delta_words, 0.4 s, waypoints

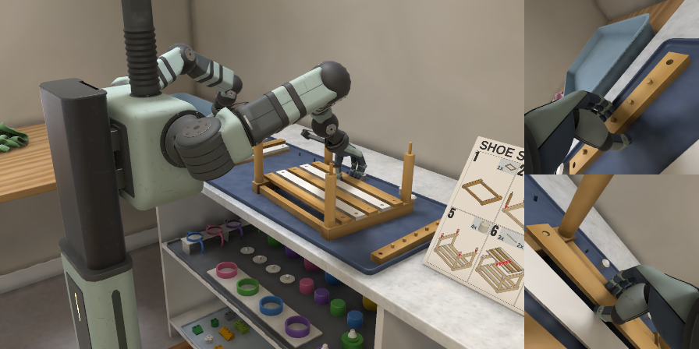R 228 582 1409, -1 100 3, 84 -1 54, 32, tips 13 17 105, 18 62 105, 3 62 104, -11 61 101. L -173 607 1862, 1 100 2, 58 1 -82, 43, tips 13 -11 105, 18 -68 105, 4 -65 105, -10 -67 102. Base. Camera 634, -1 38 93, 100 2 0

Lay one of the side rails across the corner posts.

R right 8 up 38 near 24 ccw 4 close 1t500500499i500500500m500499500r500499500 L right 1 down 7 tipaway 0 close 17t500492500i500509500m500506499r500512500 B500500500
